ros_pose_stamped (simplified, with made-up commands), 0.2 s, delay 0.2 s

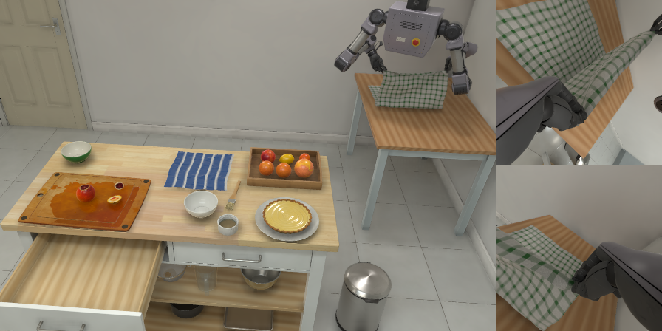R 374 -233 270, -11 12 -99, 80 60 -2, 0, tips 14 39 125, 21 51 126, 5 50 124, -12 43 56, -28 40 51. L 173 139 268, -73 -67 -13, -42 29 86, 0, tips 11 -47 123, 21 -49 125, 5 -60 123, -12 -43 56, -28 -40 50. Base. Camera -2738 -407 1452, 71 39 -58, 49 -87 2
right_pose: {position: {x: 0.3737, y: -0.2332, z: 0.2705}, orientation: {x: -0.445, y: -0.892, z: -0.028, w: 0.078}}
right_gripper: {position: 0.0000}
right_thumb: {thumb_x: 0.0141, thumb_y: 0.0386, thumb_z: 0.1246}
right_index: {index_x: 0.0207, index_y: 0.0511, index_z: 0.1258}
right_middle: {middle_x: 0.0050, middle_y: 0.0504, middle_z: 0.1237}
right_ring: {ring_x: -0.0118, ring_y: 0.0432, ring_z: 0.0556}
right_little: {little_x: -0.0277, little_y: 0.0400, little_z: 0.0508}
left_pose: {position: {x: 0.1729, y: 0.1389, z: 0.2685}, orientation: {x: 0.587, y: -0.472, z: -0.100, w: 0.650}}
left_gripper: {position: 0.0000}
left_thumb: {thumb_x: 0.0114, thumb_y: -0.0466, thumb_z: 0.1233}
left_index: {index_x: 0.0206, index_y: -0.0494, index_z: 0.1253}
left_middle: {middle_x: 0.0050, middle_y: -0.0600, middle_z: 0.1225}
left_ring: {ring_x: -0.0118, ring_y: -0.0430, ring_z: 0.0559}
left_little: {little_x: -0.0278, little_y: -0.0405, little_z: 0.0505}
base: {forward: 0.0000, left: 0.0000, turn_left: 0.000}

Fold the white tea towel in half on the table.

right_pose: {position: {x: 0.3766, y: -0.2327, z: 0.2645}, orientation: {x: -0.446, y: -0.892, z: -0.035, w: 0.071}}
right_thumb: {thumb_x: 0.0177, thumb_y: 0.0617, thumb_z: 0.1156}
right_index: {index_x: 0.0197, index_y: 0.0381, index_z: 0.1208}
right_middle: {middle_x: 0.0050, middle_y: 0.0435, middle_z: 0.1199}
right_ring: {ring_x: -0.0116, ring_y: 0.0426, ring_z: 0.0557}
right_little: {little_x: -0.0275, little_y: 0.0400, little_z: 0.0508}
left_pose: {position: {x: 0.1755, y: 0.1396, z: 0.2625}, orientation: {x: 0.595, y: -0.480, z: -0.091, w: 0.638}}
left_thumb: {thumb_x: 0.0174, thumb_y: -0.0662, thumb_z: 0.1143}
left_index: {index_x: 0.0196, index_y: -0.0358, index_z: 0.1195}
left_middle: {middle_x: 0.0050, middle_y: -0.0574, middle_z: 0.1215}
left_ring: {ring_x: -0.0116, ring_y: -0.0426, ring_z: 0.0559}
left_little: {little_x: -0.0275, little_y: -0.0399, little_z: 0.0509}
